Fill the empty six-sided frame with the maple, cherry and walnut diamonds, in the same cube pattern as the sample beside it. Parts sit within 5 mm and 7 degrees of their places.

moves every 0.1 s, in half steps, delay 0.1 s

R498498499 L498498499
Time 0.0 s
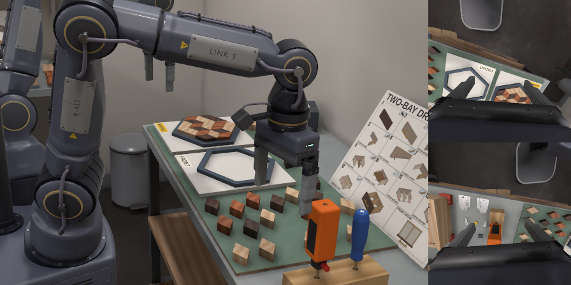C523 R531616469500600500447500585110e454541464 L465619638500600500447500585110e394545609

B502503498
B508511492
B516522484
B523532477
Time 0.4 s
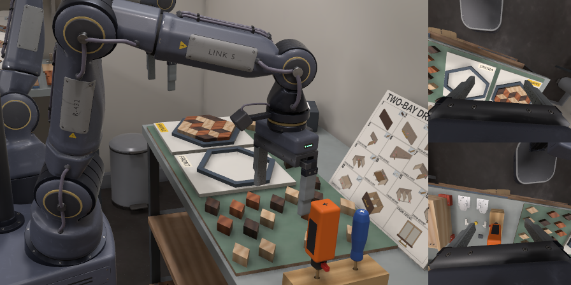C523 R530616470500600500448500585110e454541465 L467618640500600501449500586110e395545611

B528539472
L497500501 B534546467
B536548465
B537550463
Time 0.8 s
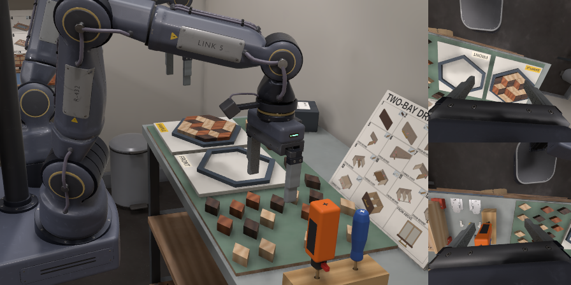C523 R527616481500600500456500590110e450541481 L479619656500600500456500590110e404545632

B536548464
B533545467
B528537473
B522529479
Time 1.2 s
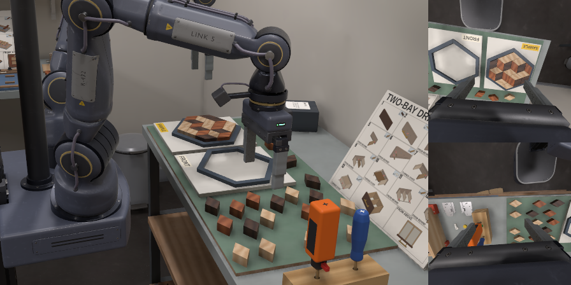C523 R524616494500600500466500594110e448541502 L495619673500600500466500594110e418545657

B514520486
B506510493
hold
hold
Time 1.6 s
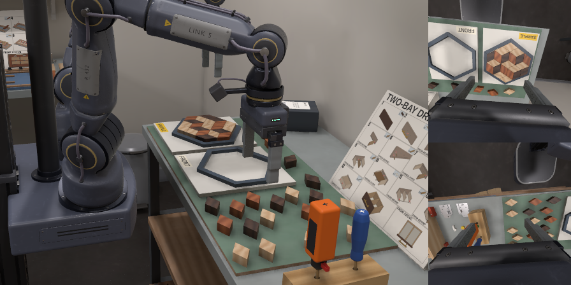C523 R523616498500600500469500595110e448541511 L501619678500600500470500595110e425545667

hold
hold
hold
hold
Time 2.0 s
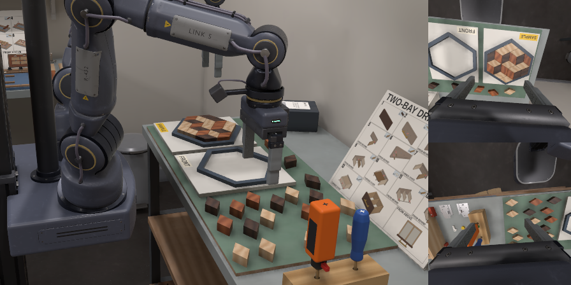C523 R524616497500600500469500595110e448541511 L501619678500600500470500595110e425545667

hold
R495514505500488500494 L509508480500508500494
R493530511500476500500 L522520456500516500500
R494548515500470500494 L536530433500522500494
R492560516500466500500 L544538418500526500500
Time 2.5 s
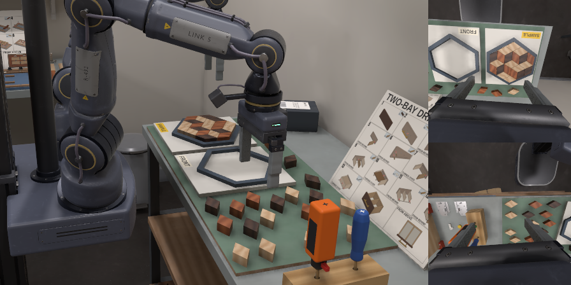C523 R523620498500600500461500592110e448541511 L504621673500600500475500597109e428545666

R489566518500464500500 L548542409500528500494
R489566518500462498494 L546542409500528500500
R491568520500462498500 L546542409499528498494
R491566520500464500500 L545542413499526498500
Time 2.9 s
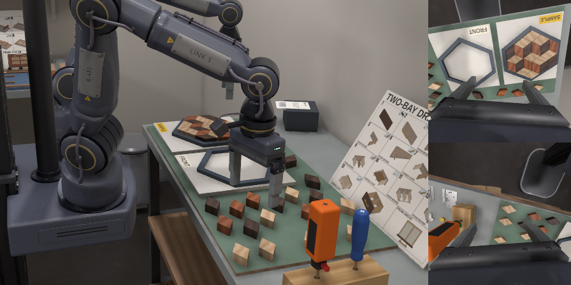C523 R522634502500600500437500578104e451542510 L514630654499600500496499600104e440549663

R491566520500462500500 L548542411500526500494
R491564518500462500500 L548542411500526500500
R491564518500464500494 L545542413499526498494
R491562520500464498500 L545542414499528498500
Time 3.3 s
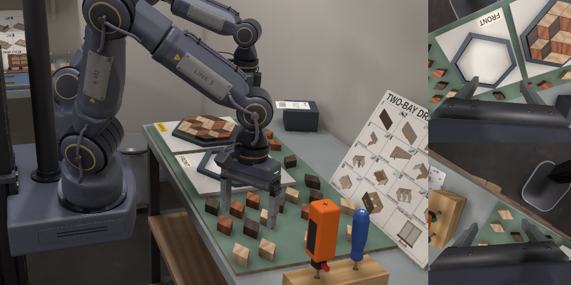C523 R520649506500600500417500556098e457544509 L525640634499600500516500599092e455555655

R489556520500462498494 L548542411500528500494
R489550518500464500500 L547540413500526500500
R492552514500468500494 L548542411499526498494
R495550511500474500500 L547542413499526498500
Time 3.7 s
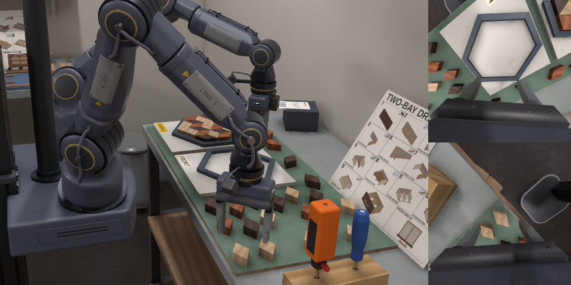C523 R518662510500600500405500531086e464547507 L536649614499600501536500593080e468565644

R496530507500484500494 L546542411500528500494
L545540414500528500500
R498498501500500498494 L544536418499526498494
L540534426499526498500
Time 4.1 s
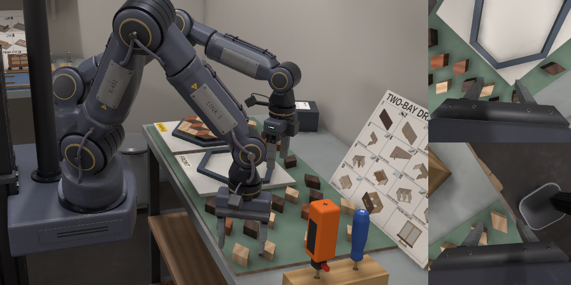C523 R518669512500600500402500519074e469549506 L547658595499600501555500584068e480580630

R498498501500500500494 L529540445499522498494
L517548465500518498500
R498496501500500500494 L508530486500512500494
L501510496
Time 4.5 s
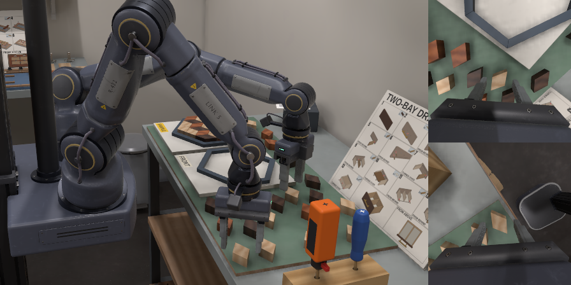C523 R518669512500600500402500519062e469549506 L554668582500600501568500573056e484597617

R498498501500502500494 L500498502499500498496
hold
R498498501500500500496
hold
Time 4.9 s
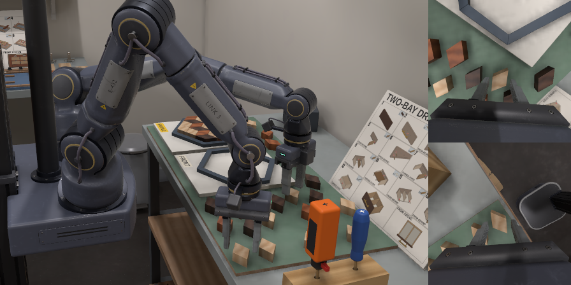C523 R518669512500600501402500520050e469549506 L554669581500600500570500571046e485599616

hold
L496496501
R496496501 L493496502
hold
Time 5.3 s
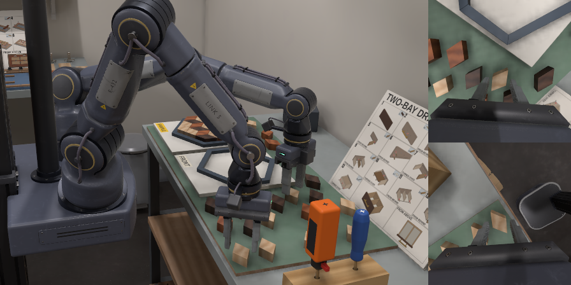C523 R518669512500600501402500519046e469549506 L554669581500600500570500572046e485598616

hold
hold
L500506500500500500494
L500514498
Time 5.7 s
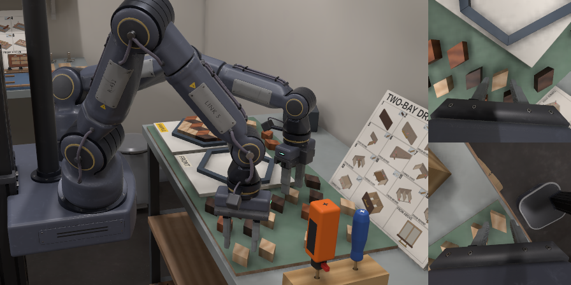C523 R518669512500600501402500519046e468549506 L554669581500600500570500572046e485598617

L498510500500500500494
hold
L498498501500500500494
hold
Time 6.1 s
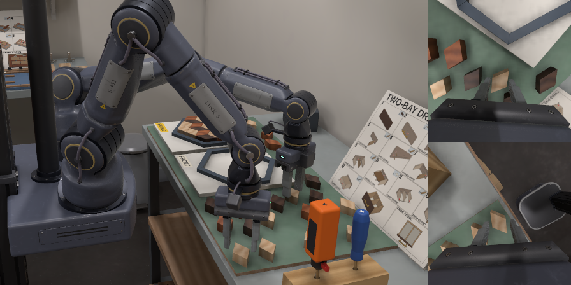C523 R518669512500600501402500519046e468549506 L554671581500600500570500572040e485600616

hold
hold
L498498501500500500494
hold
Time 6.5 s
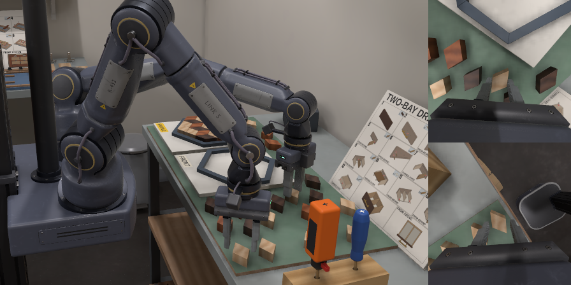C523 R518669512500600501402500519046e468549506 L555671581500600500570500572034e485600616

hold
L495472503500500500494
L490446506
L471436517
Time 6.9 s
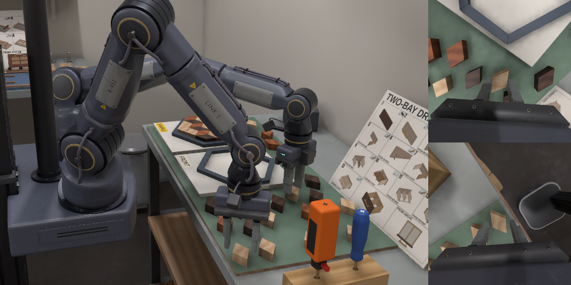C523 R518669512500600501402500519046e468549506 L554667581500600500570500572033e485600615

L446448534
L430466546498498500500
L419486551e462416575
L416498555500498500500e462430569
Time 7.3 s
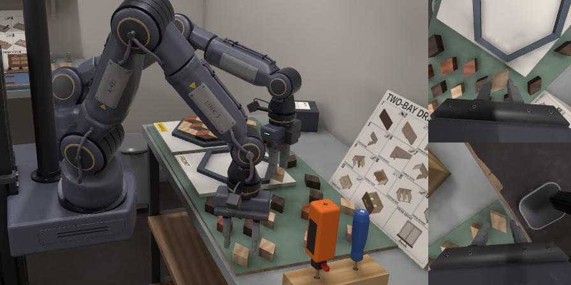C523 R518669512500600501402500519046e468549506 L543658589501600500569500572033e479580626

L414500554
L414500552
L414500554501498502500
L416498553
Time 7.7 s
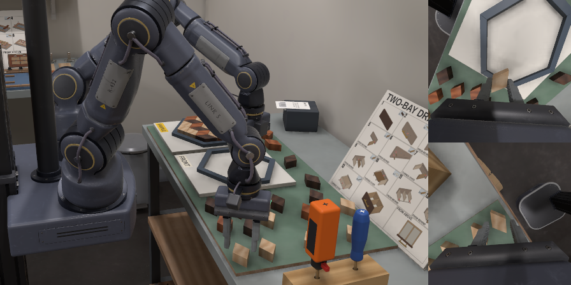C523 R518669512500600501402500519046e468549506 L525659600501600500569500573033e469565640

L416498553
L423500548
L433504545500498502500
L450508533
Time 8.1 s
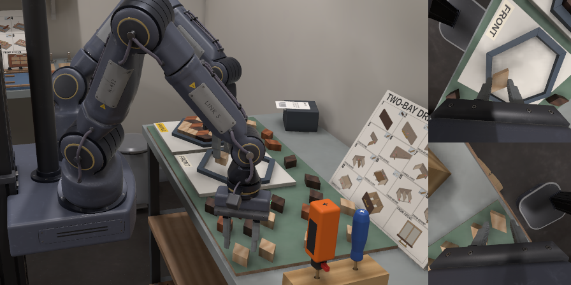C523 R518669512500600501402500519046e468549506 L508659611500600500568500574033e458556649

L468510521
L483506510
hold
hold
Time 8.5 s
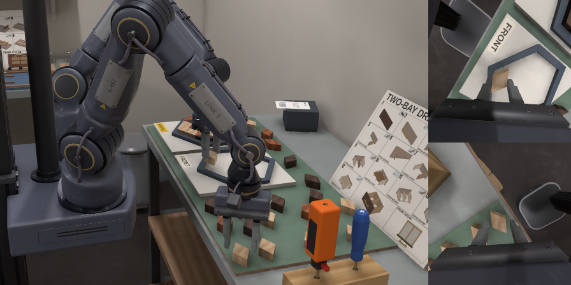C523 R518669512500600501402500519046e469549506 L502661615500600500567500574033e453553653

hold
hold
R500508502498500500494 L500512502500498498500
R500516502 L500526502
R500512500500500500494 L500530502
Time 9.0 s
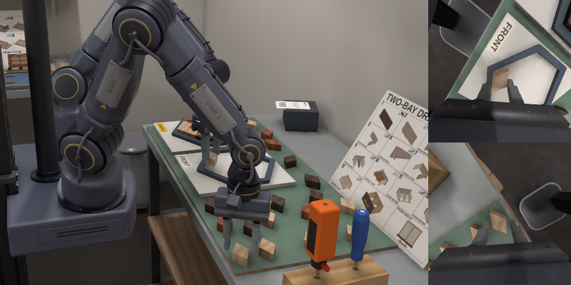C523 R518670512500600500402500519046e469550506 L502663615500600500567500575033e454553652

L498526501
R498498501500500500494 L494516500
L492506500
L494502500
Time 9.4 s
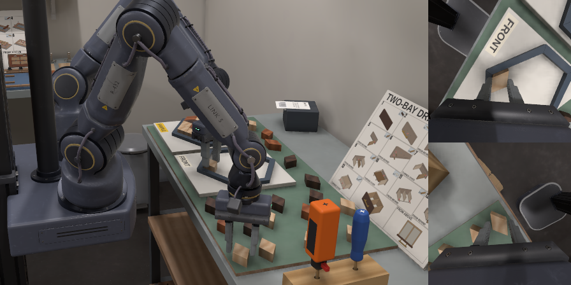C523 R518671512500600500402500519040e471550506 L502668615500600500567500575033e457555651

hold
R498498501498500500494
hold
R498498501500500498494
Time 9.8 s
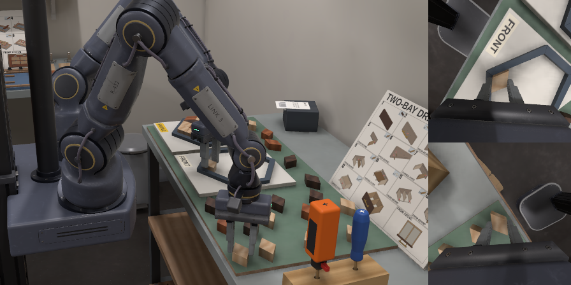C523 R518671512500600499402500519033e471550506 L501668615500600500567500575033e457555651

hold
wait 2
L498498501500500500513
hold
hold
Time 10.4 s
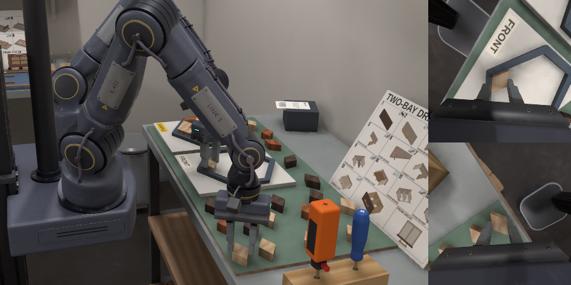C523 R518671512501600500402501519033e470550506 L501668615500600500567500575033e457555651

hold
hold
hold
R498484501 L498492501
R497460503 L499480504
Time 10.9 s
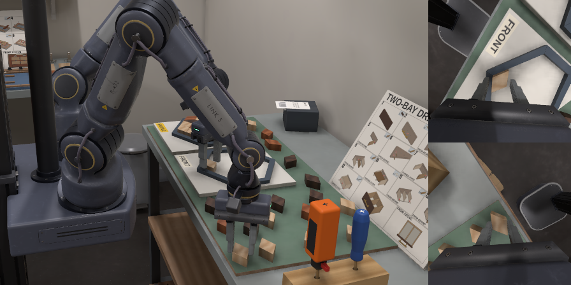C523 R518671512501600500402501519033e470550506 L501668615500600500567500575046e457555651

R495442521 L505472520
R491440549 L513476545500496500500
R489456576 L521488570500494500500
R486478595 L531494589
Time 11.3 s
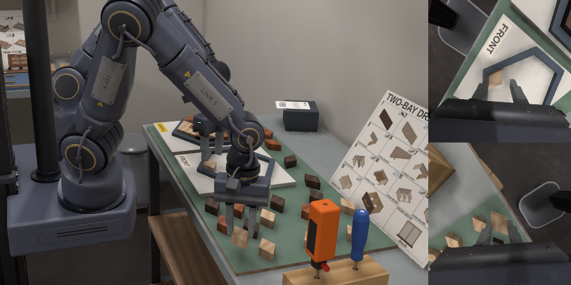C523 R517661517501600500402501519033e463546509 L503663620500600500566500575046e454554654

R486496602 L534498593500496500500
R486500604 L533500595500494500500
R485498606 L531500597500494500500
R483498605 L533500597500494498500
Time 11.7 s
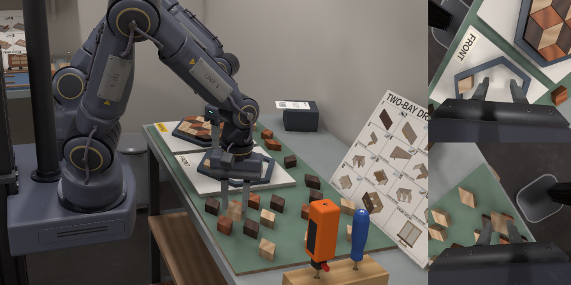C523 R515659539501600499402501519033e465545512 L511663640500600500563500578046e453556663

R484500603 L533500595500496498500
R486500604 L533498595500496500500
R486498604 L533498595500494500500
R484498601502502500500 L532498593
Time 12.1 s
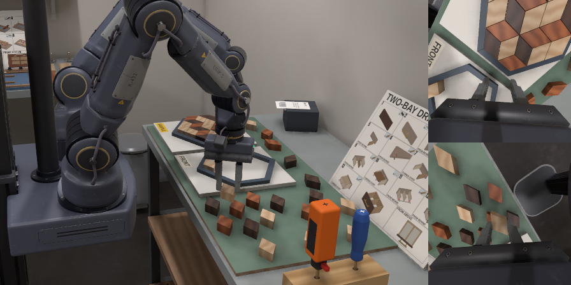C523 R512659562501600499402501519033e473547520 L518663661500600500560500580046e453561671

R484498603 L532498593502496499500
R484498601e543518557 L534500593502494499500
R486500602e540520560 L534500593500494500500
R486500604 L533498595500494500500
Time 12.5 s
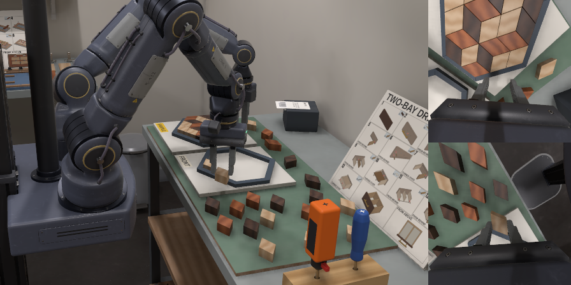C523 R509658585500600500402500520033e482549531 L526663682500600500557500582046e456568678

R484498601 L531502589500494500500
R484498603 L529508582
R487500598 L522520566500496498500
R488502588 L515532545502494499500
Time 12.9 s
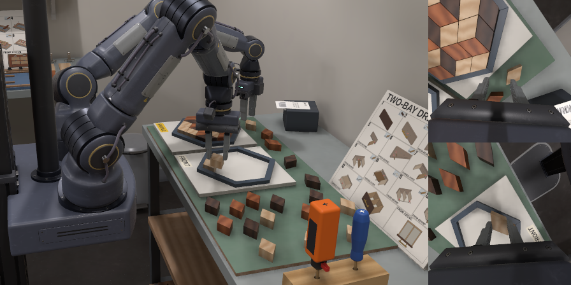C523 R506659608500600500402500520033e488553547 L533664702500600499554501584046e462580683

R488504571 L508528525
R492508547 L502512509
R495508528
R498504510
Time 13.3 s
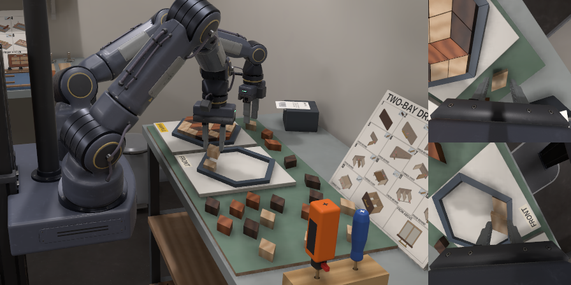C523 R504660624500600500402500520033e489558560 L536669709500600500552500586046e465587685

hold
R501498496500502500500
hold
hold
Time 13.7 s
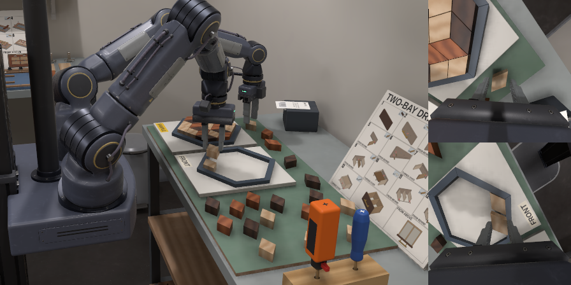C523 R504661625500600500402500521033e490559561 L536669709500600500552500586046e465587685

hold
L499498496
R499500496 L500498494
hold
hold
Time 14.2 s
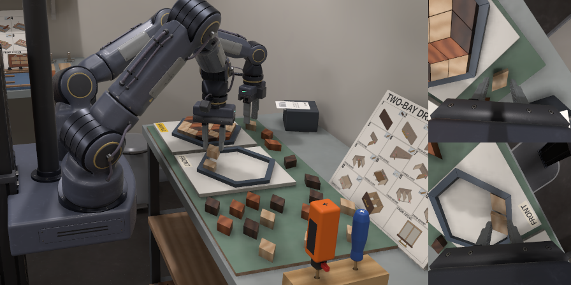C523 R504661625500600500402500521033e490559561 L536669709500600500552500586046e465587684

hold
R500500498
R502504500
R502512500
R500520500
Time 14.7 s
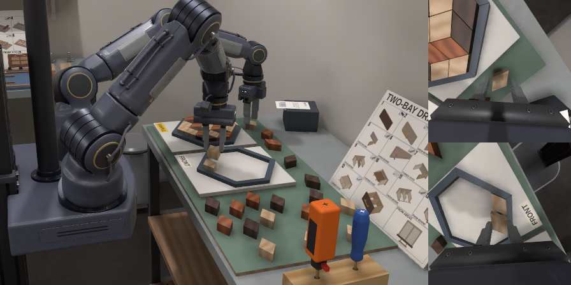C523 R504662625500600500402500521033e490559562 L536669709500600500552500586046e465586684

R499522498
R497520497
R495512495502500500500
R493504494
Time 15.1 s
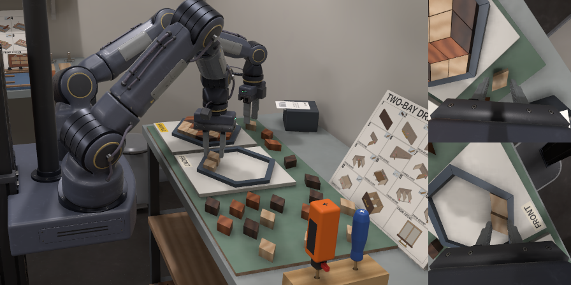C523 R504666625500600500402500521033e491561563 L536669709500600500552500586046e465586684

hold
R497498497
hold
hold
R497498497500500500513
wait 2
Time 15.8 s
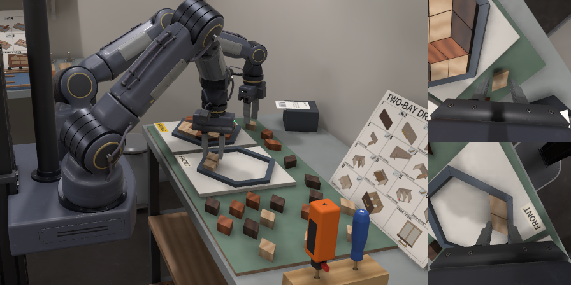C523 R503667625500600501402500521033e491561563 L536669709500600500552500586046e465586684

hold
hold
hold
R502492492
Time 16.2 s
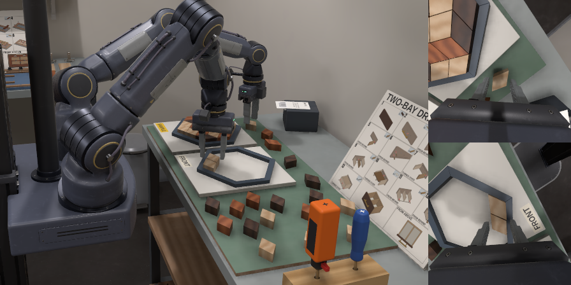C523 R503667625500600500402500521046e491561563 L536669709500600500552500586046e465586684

R504480483
R509476457
R516484422500502500500
R520494398
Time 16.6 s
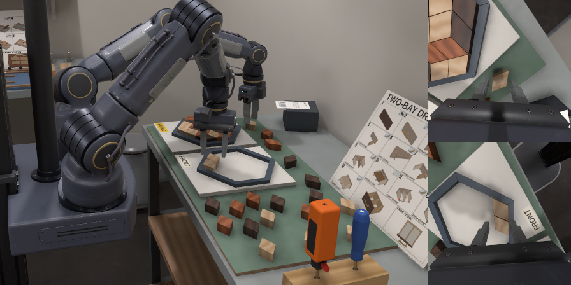C523 R504663620500600501402500521046e490558558 L536669709500600500552500586046e465586684

R522498390500502500500
R525498389
R524500392
R524500391498502500500
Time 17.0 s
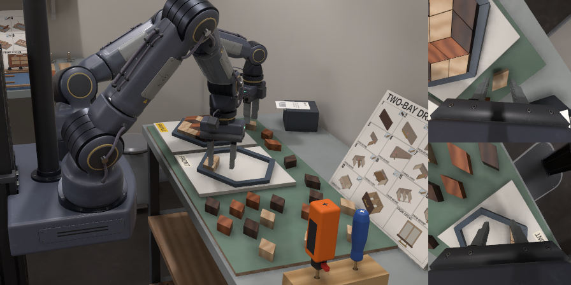C523 R510663598500600501403500522046e488553541 L536669708500600500552500586046e465587684

R522498392
R520502398500502500500
R520508406500502500500
R516520423
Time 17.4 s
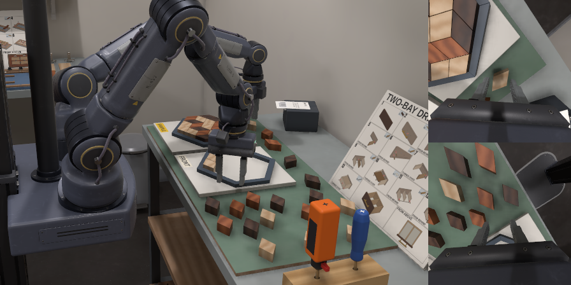C523 R515663574500600501403500523046e482550527 L536669708500600500552500586046e465587684

R512532447498502500500
R506530469
R501514488
hold
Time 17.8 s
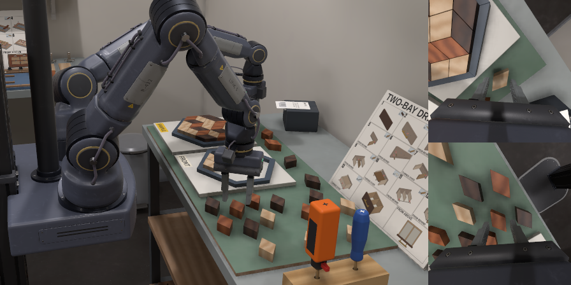C523 R518669562500600500403500525046e483552522 L536669708500600500552500586046e465587684

hold
hold
hold
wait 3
R500508502502500500494
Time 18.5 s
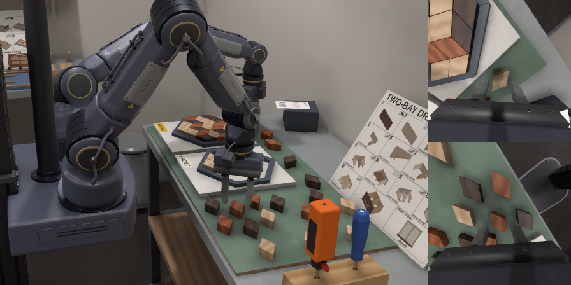C523 R518669562500600500403500525046e483552522 L536669708500600500552500586046e465587684

R500516502
R500512500500500500494
hold
R498498500500500500494
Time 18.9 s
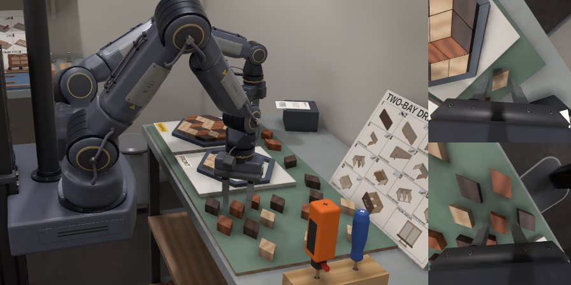C523 R518672562500600500403500525040e485553523 L536669708500600500552500586046e465587684

hold
hold
hold
R498500500500500498494
hold
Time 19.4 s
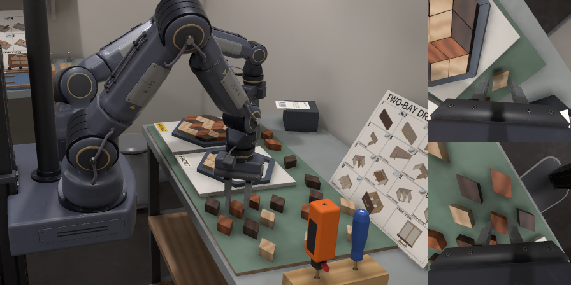C523 R518671562500600500403500525034e485553523 L536669708500600500552500586046e465587684

R498500500500500500494
hold
hold
R500474502500502500500
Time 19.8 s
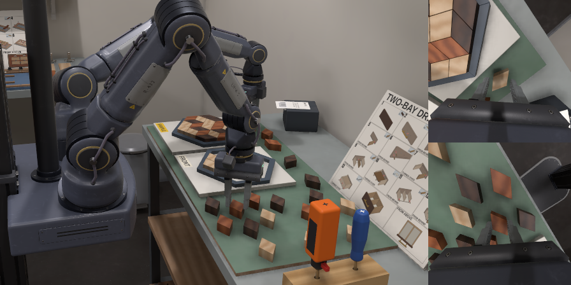C523 R518671562500600500403500525033e485553523 L536669708500600500552500586046e465587684

R498448508500506500500
R494440530500520500500
R494448556500532500500
R493468577500536500500e510500534
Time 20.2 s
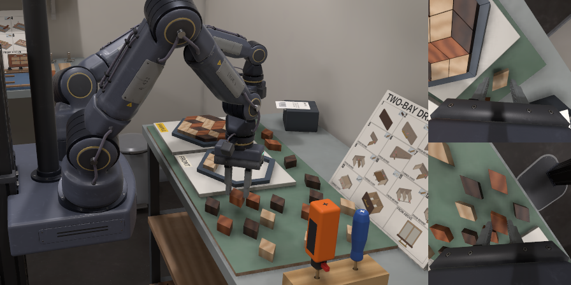C523 R518663565500600500405500532033e480550523 L536669708500600500552500586046e465587684

R492490589500538500500
R491500593500538500500
R488498594500538500500
R489498592500538498500
